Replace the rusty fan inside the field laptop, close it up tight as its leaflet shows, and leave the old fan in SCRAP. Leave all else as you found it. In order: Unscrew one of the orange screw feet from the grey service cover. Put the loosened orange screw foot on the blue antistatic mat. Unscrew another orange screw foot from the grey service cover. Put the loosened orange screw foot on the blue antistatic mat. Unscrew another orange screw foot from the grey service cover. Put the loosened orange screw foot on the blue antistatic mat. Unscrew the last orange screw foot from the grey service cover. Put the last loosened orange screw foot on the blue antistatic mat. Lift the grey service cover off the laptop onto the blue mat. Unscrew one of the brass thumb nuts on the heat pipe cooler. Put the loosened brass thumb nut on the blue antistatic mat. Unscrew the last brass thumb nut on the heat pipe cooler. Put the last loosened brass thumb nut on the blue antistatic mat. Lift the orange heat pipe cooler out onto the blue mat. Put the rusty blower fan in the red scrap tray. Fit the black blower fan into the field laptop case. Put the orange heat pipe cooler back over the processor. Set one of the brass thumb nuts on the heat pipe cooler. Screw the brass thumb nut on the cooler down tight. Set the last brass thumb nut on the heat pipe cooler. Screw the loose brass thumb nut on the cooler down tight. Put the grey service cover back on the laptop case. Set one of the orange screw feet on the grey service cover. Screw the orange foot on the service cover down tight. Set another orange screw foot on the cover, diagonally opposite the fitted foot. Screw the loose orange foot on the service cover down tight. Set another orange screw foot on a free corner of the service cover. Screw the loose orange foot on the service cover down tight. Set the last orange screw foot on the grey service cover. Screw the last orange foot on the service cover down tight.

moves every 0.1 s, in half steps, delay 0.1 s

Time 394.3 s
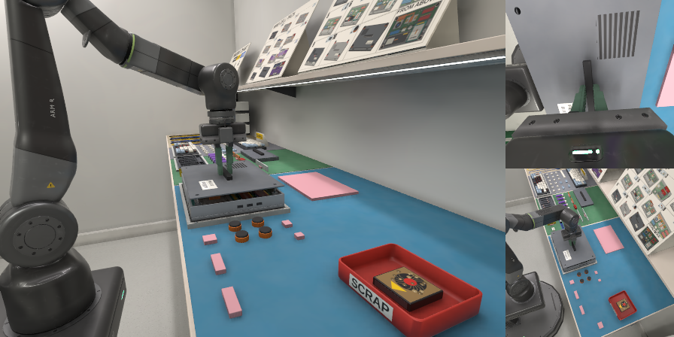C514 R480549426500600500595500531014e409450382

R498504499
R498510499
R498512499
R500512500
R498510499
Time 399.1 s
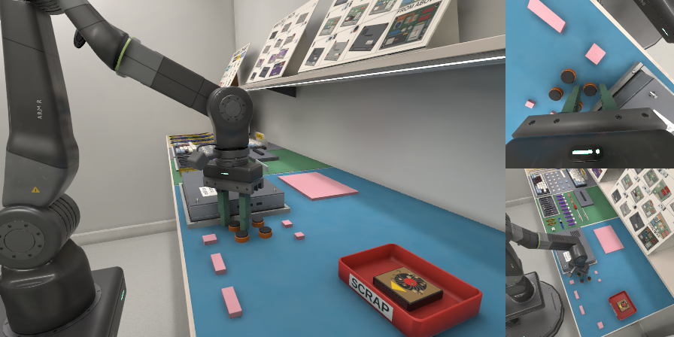C514 R489564379500600500413500550036e415450375

hold
hold
hold
hold
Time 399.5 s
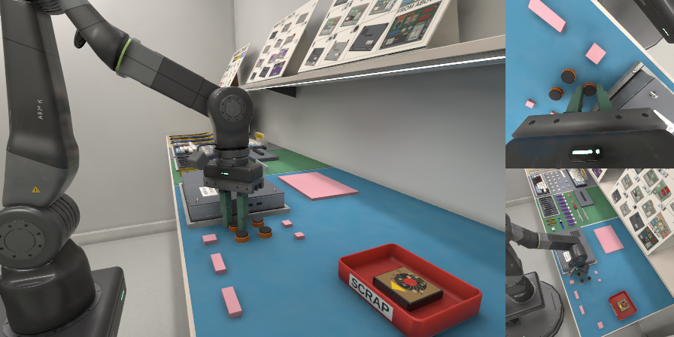C514 R489564379500600500413500550025e415450375

hold
R499492502500488500500
R499478502500466500500
R507464509500442500500
R520456522500424500500
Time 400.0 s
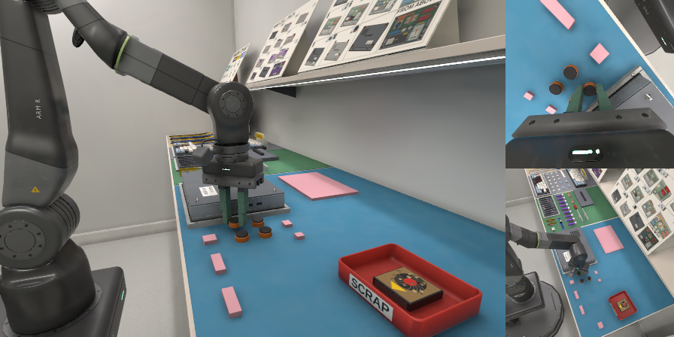C514 R490560380500600500404500528025e413450375

R533452537500414500500
R546452550500408500500
R554456557500408500500
R554464557502408501500
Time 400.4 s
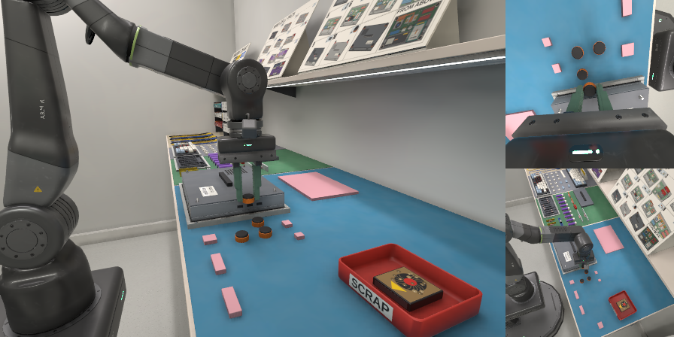C514 R499550390500600499407500464025e417451378

R549470554502408501500
R545476548500408500500
R537488539501412498500
R526502528501416498500
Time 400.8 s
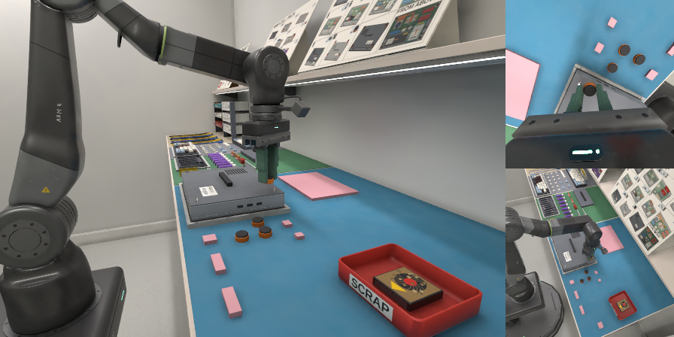C514 R508545400500600499449499414025e424453382

R515512518500438500500
R506518508500470500500
R500516500
hold
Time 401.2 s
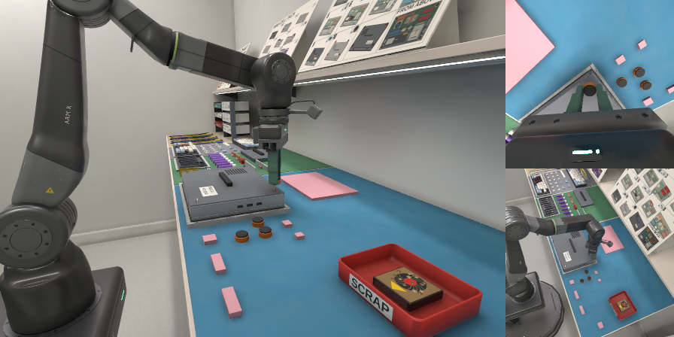C514 R511549402500600499476500403025e427454384

hold
hold
R498506499
R497512501
R497512501
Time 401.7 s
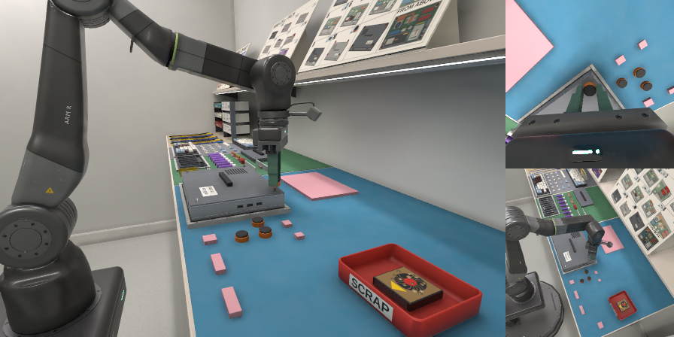C514 R510550402500600500476500403025e428454384

R498510499
hold
hold
hold
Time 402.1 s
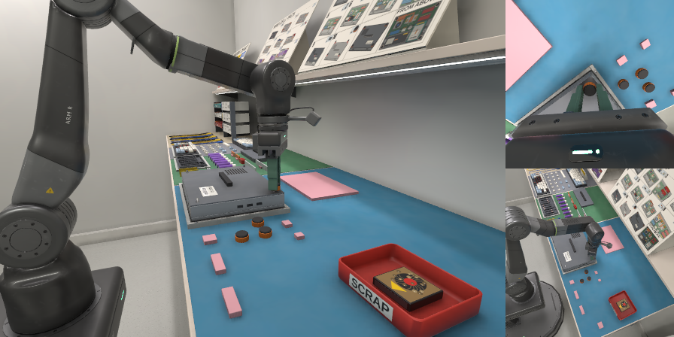C514 R510551402500600500476500403024e428454384

R500502500502504501500
R499504502502518501500
R499504502500558500500
R499504502500598500500
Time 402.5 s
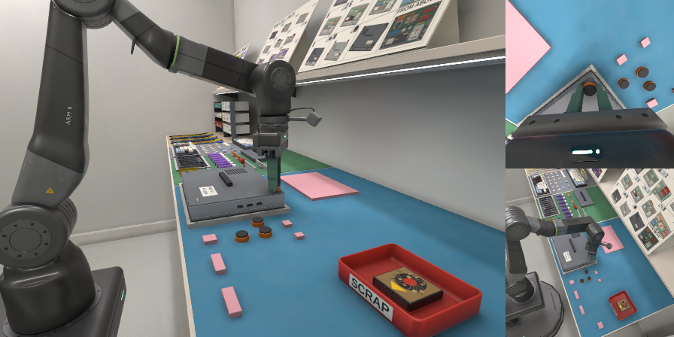C514 R510551402500600500466500406024e428454384

R499504502501618498500
R500504500500624500500
R500504500500624500500
R500504500500624500500
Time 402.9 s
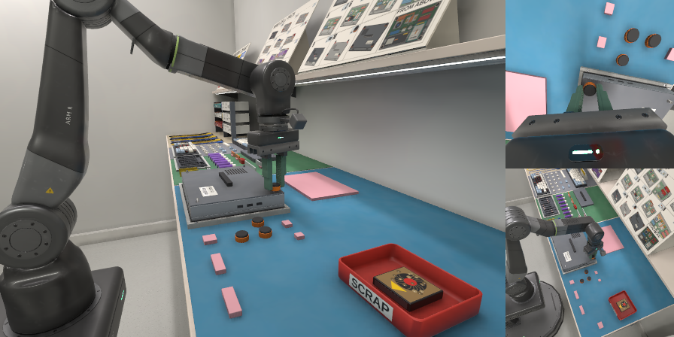C514 R510551402500600500407500464024e428454384

R500504500500624500500
R500504500500624500500
R500502500500622500500
R500502500501622498500
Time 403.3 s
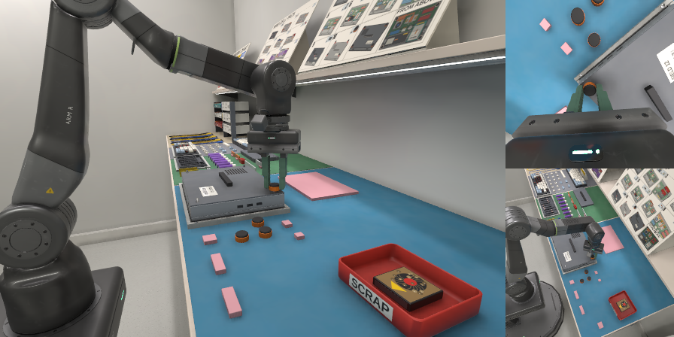C514 R511551402500600500413500550024e428454384

R498502499501624498500
R498502499500624500500
R498502499502624501500
R498502499502624501500
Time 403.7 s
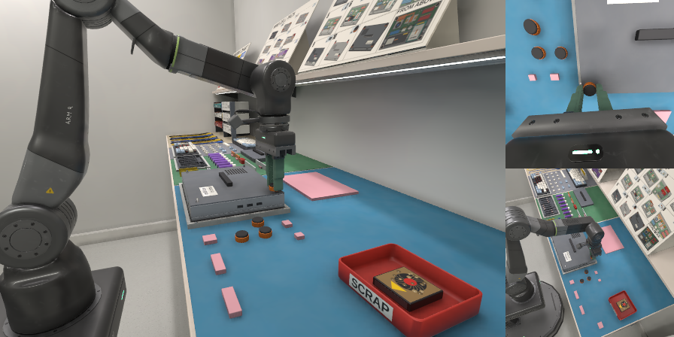C514 R511551402500600500485500599024e428454384

R498502499500624500500
R498502499500624500500
R498502499500624500500
R498502499502624501500
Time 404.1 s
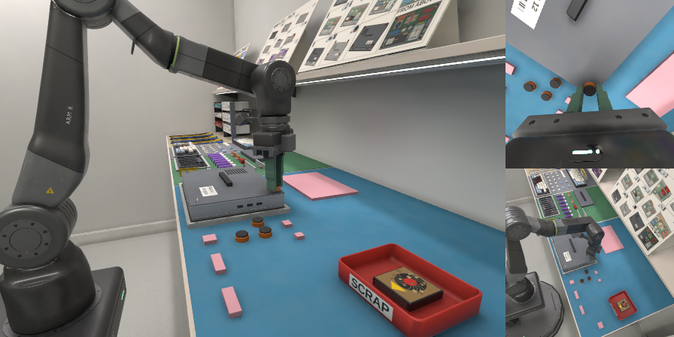C514 R511551402500600500568500573024e428454384

R498502499500622500500
R498500499500622500500
R497500501500624500500
R497500501500624500500
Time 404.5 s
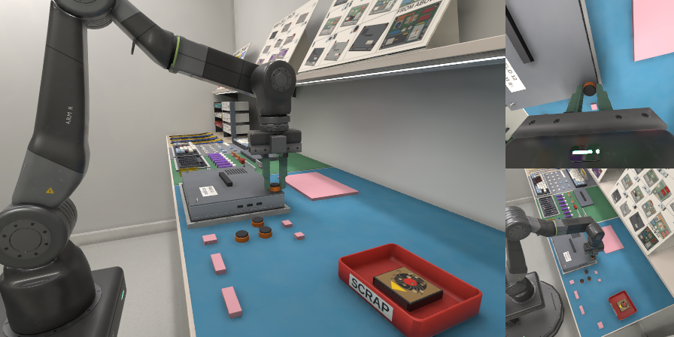C514 R510551402500600500600500493024e428454384

R497500501500622500500
R497500501501614498500
R497500501501572498500
R498500499500528500500
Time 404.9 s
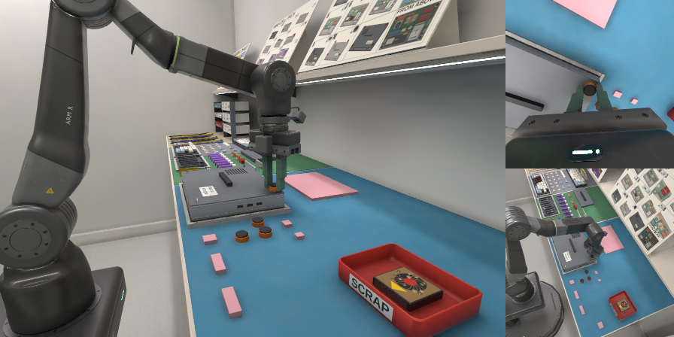C514 R510552402500600500562500421024e428454384

hold
hold
R498500499500494500510
R498500499500480500507
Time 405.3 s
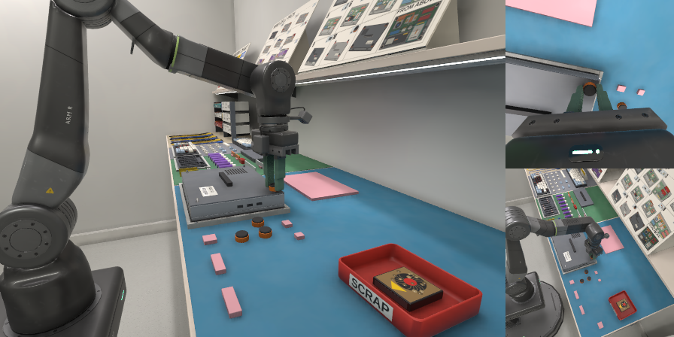C514 R510552402500600500558500418024e428454384

R498500499500440500500
R498500499500402500500
R497500501500382500500
R500498500500378500500
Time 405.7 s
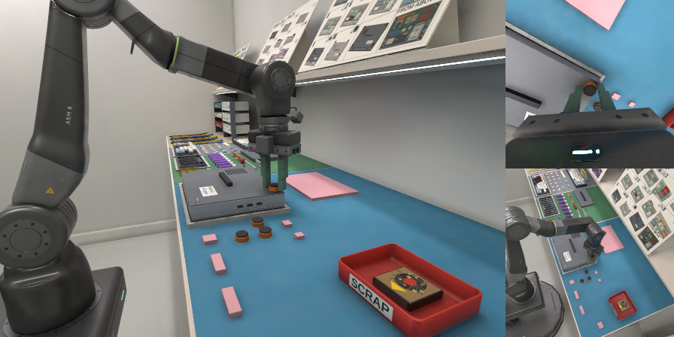C514 R510552402500600500590500457031e428454384

R500498500500378500500
R500500500500378500500
R498500499500378500500
R498498499500378500500
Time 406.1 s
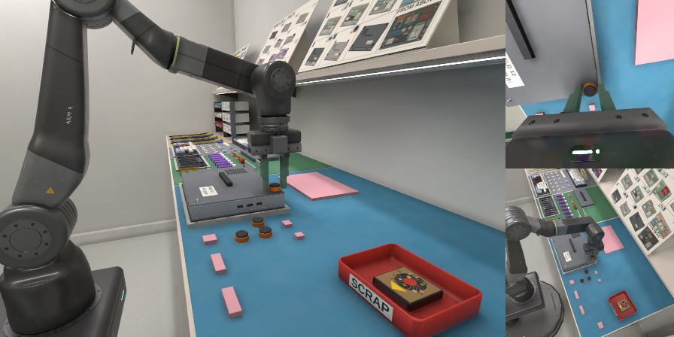C514 R510552402500600500590500544031e428454384

R498498499500378500500
R500498500500378500500
R500500500500378500500
R498500499500378500500
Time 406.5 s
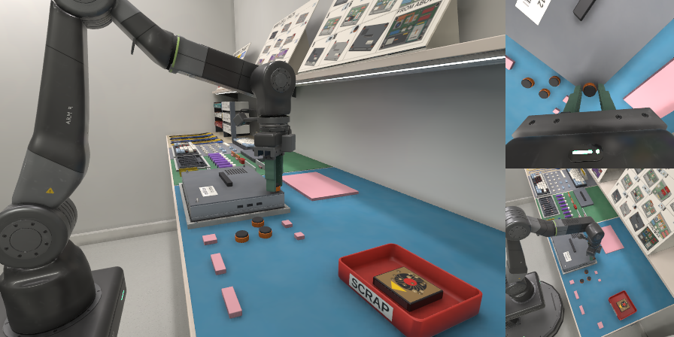C514 R511552402500600500522500598031e428454384

R498498499500378500500
R498498499500378500500
R498498499500378500500
R498500499500378500500
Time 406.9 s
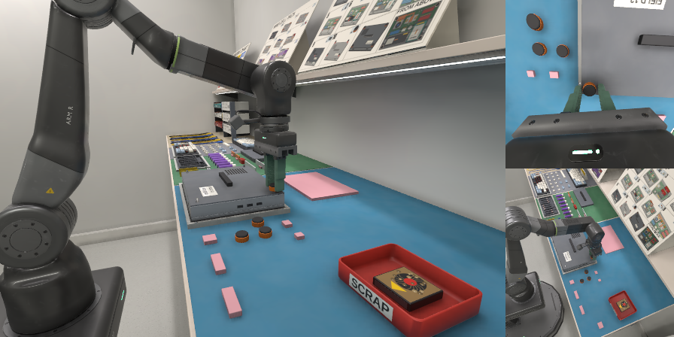C514 R511552402500600500437500578031e428454384

R498500499500378500500
R498500499500378500500
R498498499500378500500
R498498499501378498500
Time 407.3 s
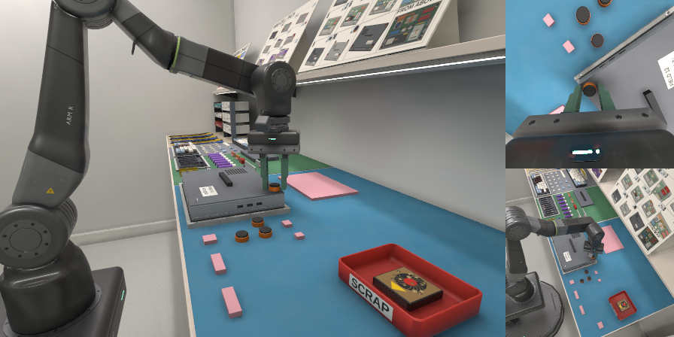C514 R510552402500600500400500500031e428454384

R500498500501378498500
R498498499500378500500
R498500499500378500500
R498500499500378500500
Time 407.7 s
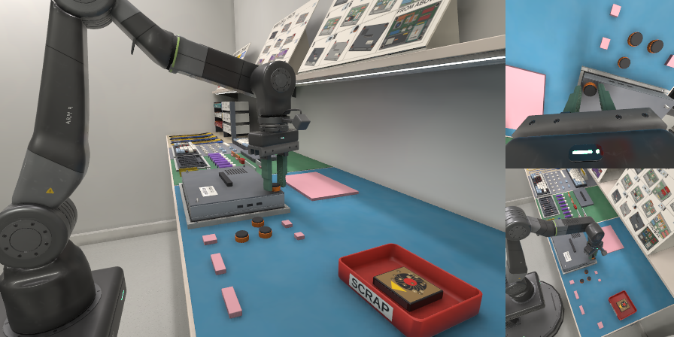C514 R510552402500600500438500422031e428454384

R498498499500378500500
R500498500500386500500
R498498499500428500500
hold
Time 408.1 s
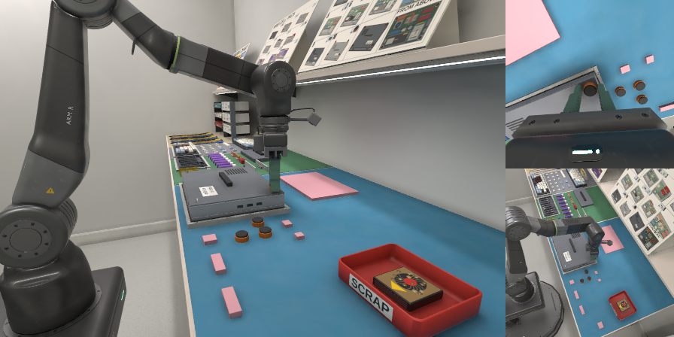C514 R511552402500600500516500401031e428454384

R498498499501496498500
hold
hold
R498500499500506500489
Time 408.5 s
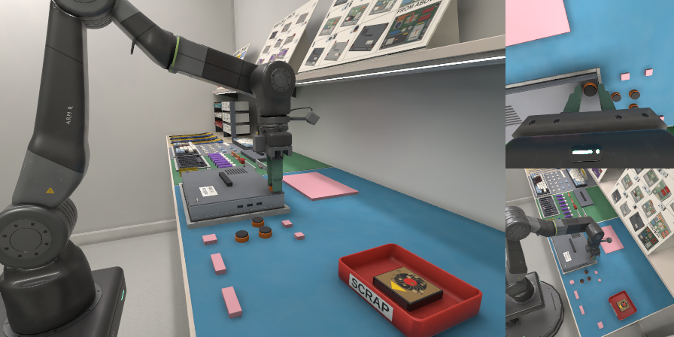C514 R510552402500600500521500402031e428454384

R498500499500520500500
R498500499500560500500
R500498500500598500500
R500498500500618500500
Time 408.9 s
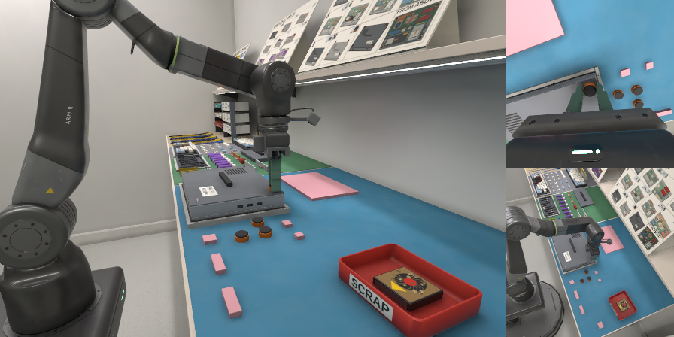C514 R510552402500600500491500400025e428454384

R500498500500622500500
R500498500500622500500
R500498500500622500500
R500498500500622500500
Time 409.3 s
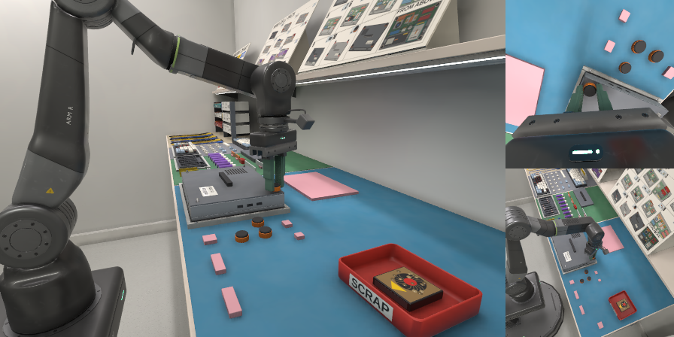C514 R510552402500600500417500444025e428454384

R500498500500622500500
R500498500500622500500
R500498500500622500500
R500498500500622500500
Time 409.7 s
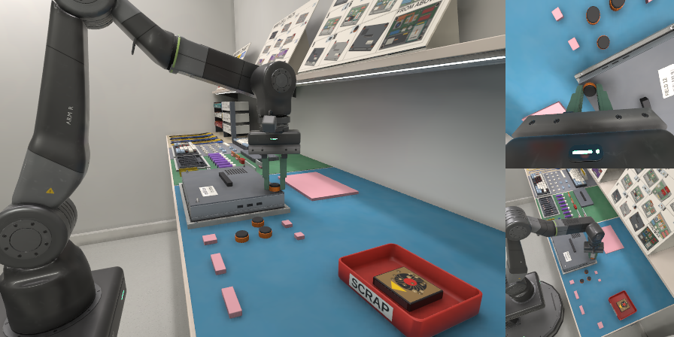C514 R511552402500600500405500530025e429454384

R500498500500622500500
R498498499500622500500
R498498499500622500500
R498498499500622500500
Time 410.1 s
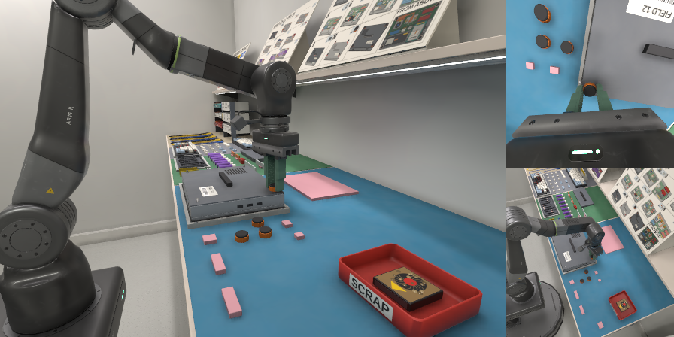C514 R511552402500600500464500593025e429454384

R498498499500622500500
R500500500500622500500
R500500500500622500500
R500500500500622500500
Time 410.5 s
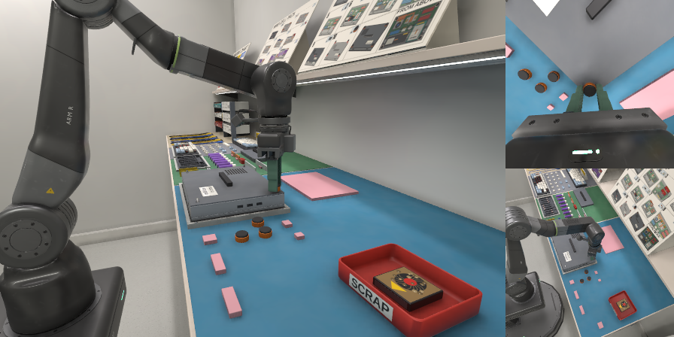C514 R511552402500600500550500587025e429454384

R500500500500622500500
R500500500500622500500
R500500500500622500500
R500500500500622500500
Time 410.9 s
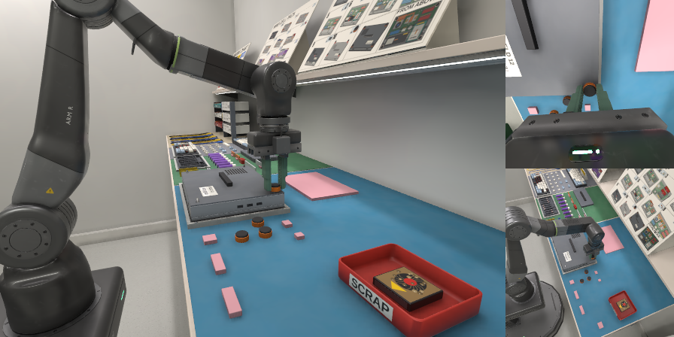C514 R511552402500600500599500515025e428454384

R500500500500622500500
R500500500500622500500
R500500500500614500500
R500500500500574500500
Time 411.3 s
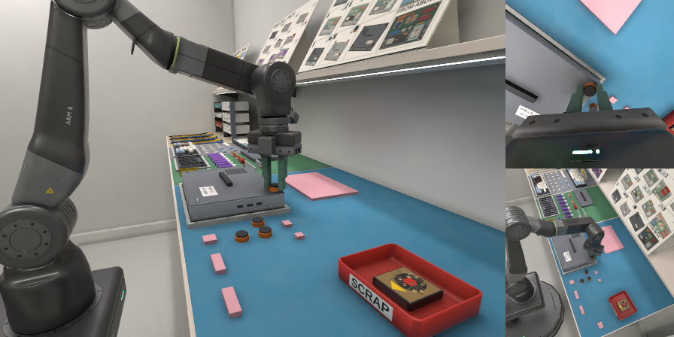C514 R510552402500600500574500433025e428454384

hold
R500500500500504500500
hold
R500500500500498500510
R500500500500494500506
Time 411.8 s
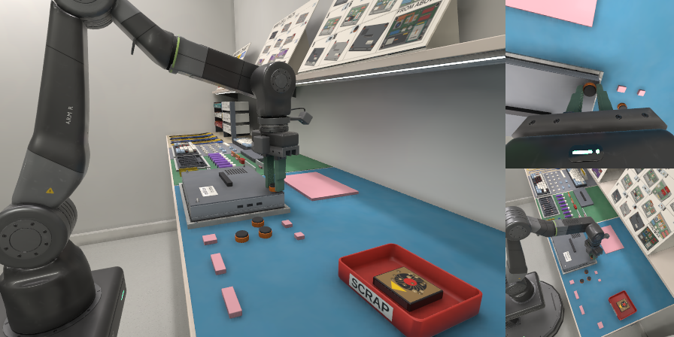C514 R510552402500600500557500418025e428454384

R500500500500480500500
R500500500500440500500
R498498499500400500500
R498498499500382500500
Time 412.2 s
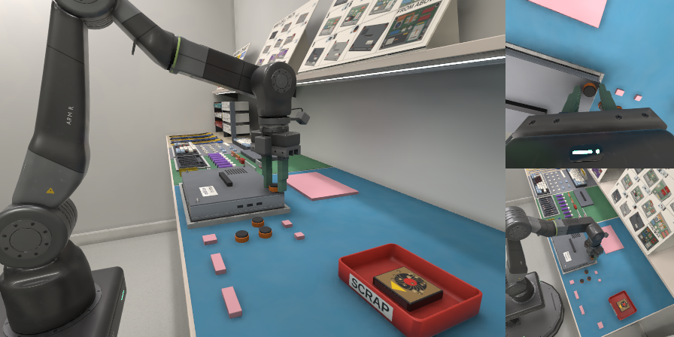C514 R511552402500600500579500439031e429454384

R498498499500378500500
R498500499500378500500
R498498499500378500500
R498498499500378500500
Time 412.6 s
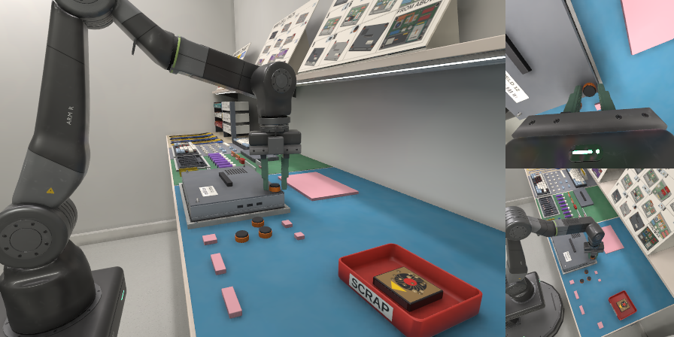C514 R511552402500600500597500523031e428454384

R498498499500378500500
R498498499500378500500
R498498499500378500500
R500500500500378500500
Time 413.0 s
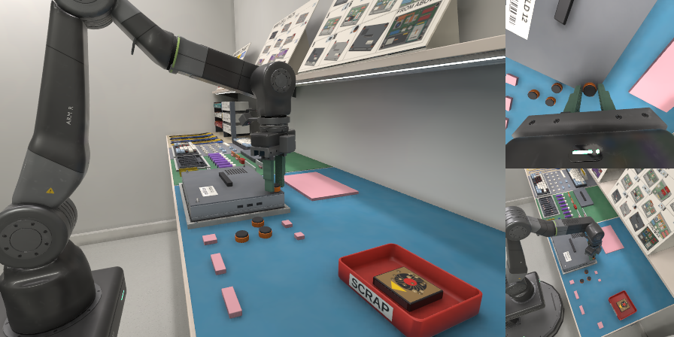C514 R511552402500600500543500590031e428454384

R500500500500378500500
R498498499500378500500
R498498499500378500500
R498500499500378500500
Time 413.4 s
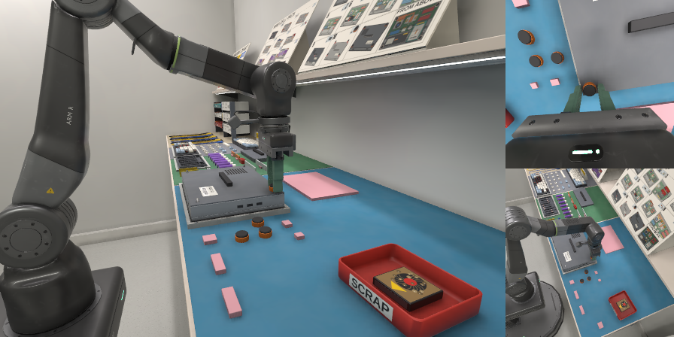C514 R511552402500600500456500590031e428454384

R498500499500378500500
R498498499500378500500
R498498499500378500500
R498498499500378500500
